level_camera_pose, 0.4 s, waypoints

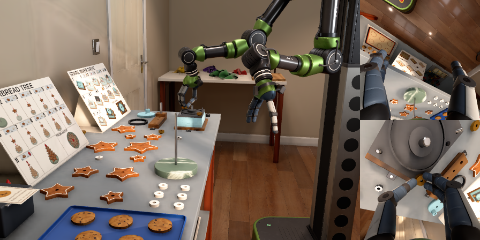R 31 363 1739, -25 95 -18, -76 -31 -57, 11, tips 0 -14 145, 12 14 147, -12 14 147. L 287 319 1207, 0 100 0, 35 0 -94, 126, tips 0 75 145, 12 -74 147, -12 -74 147. Base. Camera 1302, 0 25 97, 100 -1 0
R508591685475595482424469443011t500500500i500500500m500500500 L572580552500600500535500406126t500500500i500500500m500500500 B500500500

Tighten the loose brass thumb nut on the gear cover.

R508591683473595514415470544000t500510496i500492497m500492497
